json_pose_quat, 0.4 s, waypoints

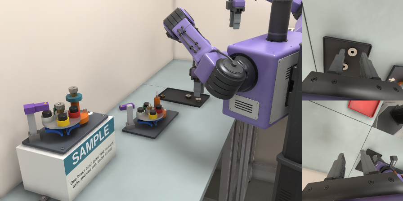R 449 -350 325, 0 0 -100, -82 57 0, 40. L 442 -96 53, 0 0 -100, -32 95 0, 40. Base. Camera -472 1036 653, 68 -61 -41, -68 -74 -1
{"right": {"position": [0.449, -0.350, 0.325], "rotation": [0.002, -0.462, 0.887, 0.000], "gripper": 0.040}, "left": {"position": [0.442, -0.096, 0.053], "rotation": [0.000, -0.165, 0.986, 0.002], "gripper": 0.040}, "base": [0.000, 0.000, 0.000]}

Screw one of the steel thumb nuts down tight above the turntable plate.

{"right": {"rotation": [0.002, -0.462, 0.887, -0.001]}, "left": {"position": [0.444, -0.097, 0.031], "rotation": [-0.001, -0.169, 0.986, -0.001]}}
